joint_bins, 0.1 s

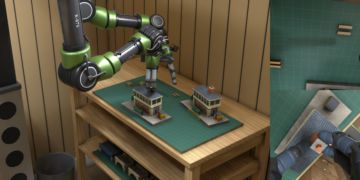R joints -10 -3 106 20 -72 145, 477 -119 139, -5 -4 -100, -72 -69 7, 12, tips 0 -15 146, 12 14 147, -12 16 147. L joints -14 36 41 41 -72 93, 643 9 93, 0 0 -100, 0 -100 0, 126, tips 0 74 145, 12 -73 146, -12 -73 147. Torso joints 825. Base. Camera -471 -1318 862, 53 73 -44, 81 -59 -1

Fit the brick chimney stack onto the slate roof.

128 128 128 128 128 128 0 128 128 128 128 128 128 128 128 128 128 128 128 128 128 128 255 128 128 128 128 128 128 128 128 128 128 128 128 128
